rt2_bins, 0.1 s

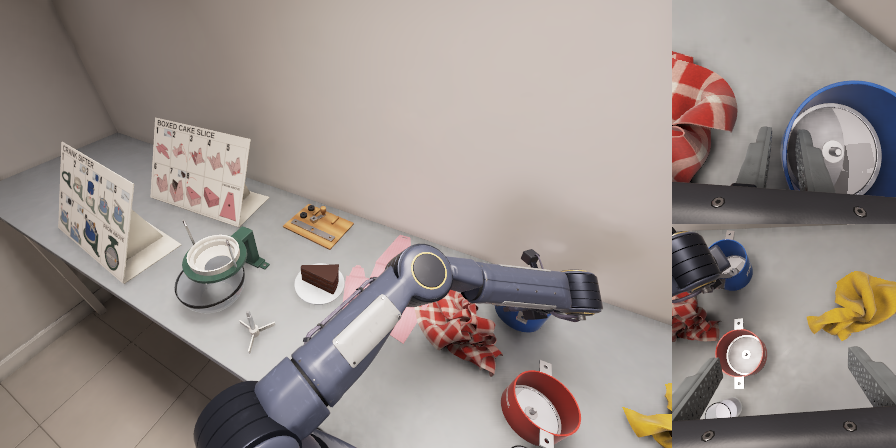R 423 -289 356, 49 9 -87, 18 -98 -1, 110. L 653 -47 57, 37 34 -86, 67 -75 0, 21. Base. Head 35 42. Camera 42 46 723, 61 43 -67, 57 -82 0

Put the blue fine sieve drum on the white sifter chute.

0 128 128 128 128 128 128 1 127 128 128 128 128 128 254 128 128 128 128 128
